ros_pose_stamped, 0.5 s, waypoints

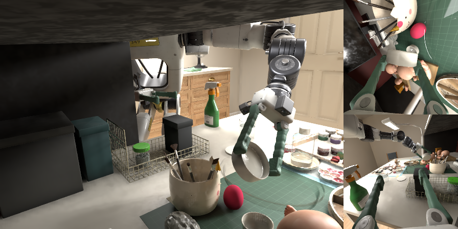R 327 165 183, 47 88 0, 88 -47 0, 106. L 800 476 142, 70 -32 -64, -23 75 -62, 82. Camera 1275 394 377, -94 -21 -27, -20 98 -5
right_pose: {position: {x: 0.3274, y: 0.1649, z: 0.1825}, orientation: {x: -0.606, y: -0.366, z: -0.606, w: 0.364}}
right_gripper: {position: 0.1064}
left_pose: {position: {x: 0.8002, y: 0.4761, z: 0.1422}, orientation: {x: -0.230, y: 0.877, z: -0.268, w: 0.326}}
left_gripper: {position: 0.0825}

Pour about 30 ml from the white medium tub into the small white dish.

right_pose: {position: {x: 0.3272, y: 0.1647, z: 0.1828}, orientation: {x: -0.606, y: -0.366, z: -0.606, w: 0.364}}
left_pose: {position: {x: 0.8189, y: 0.4739, z: 0.1365}, orientation: {x: -0.389, y: 0.813, z: -0.327, w: 0.284}}
left_gripper: {position: 0.0695}
